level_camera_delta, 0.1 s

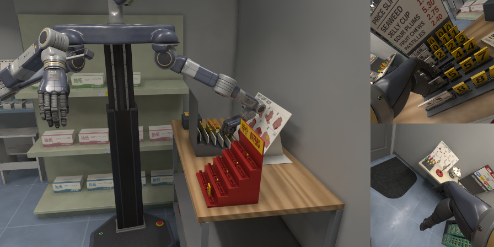R -363 285 818, 0 100 0, 25 0 -97, 96, tips 15 -12 123, 21 106 124, 4 106 125, -13 107 122, -28 104 102. L 232 626 1468, -23 97 -3, 96 23 13, 12, tips 15 -34 124, 24 -61 125, 7 -60 125, -10 -40 66, -21 -39 60. Base. Camera 700, 0 35 94, 100 -1 0

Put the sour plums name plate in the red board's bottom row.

R500500500500500500500 L500503501500500500501t500500500i500500500m500501500r500500500l500500500 B500500500
